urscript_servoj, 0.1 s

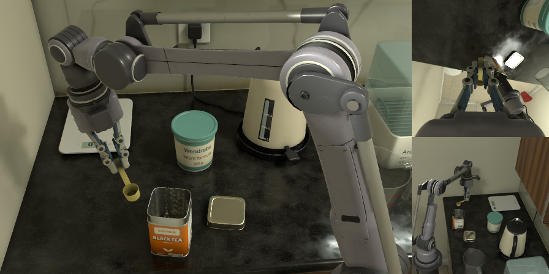R joints -11 24 104 -5 100 -145, 464 66 163, -15 -11 -98, -41 -90 17, 9. Camera -45 426 714, 49 -60 -63, -77 -64 1
servoj([-0.1845, 0.4213, 1.8118, -0.0873, 1.7375, -2.5327])
rq_move(233)

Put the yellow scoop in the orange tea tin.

servoj([-0.2627, 0.2314, 1.7921, -0.2396, 1.6343, -2.3206])
rq_move(240)
